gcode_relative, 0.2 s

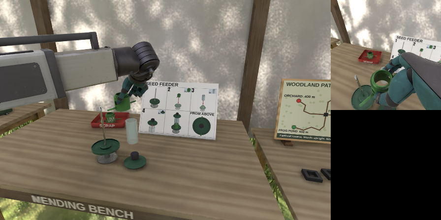R 436 -462 293, 22 52 -83, 92 -40 -1, 51, tips 15 12 123, 25 78 123, 7 78 123, -8 28 65, -16 31 57. Base. Camera -261 -473 507, 91 -20 -36, -21 -98 -1

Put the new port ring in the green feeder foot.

G91 G1 X25.9 Y40.8 Z7.7 A0.1 B0.3 C12.9 S35.8
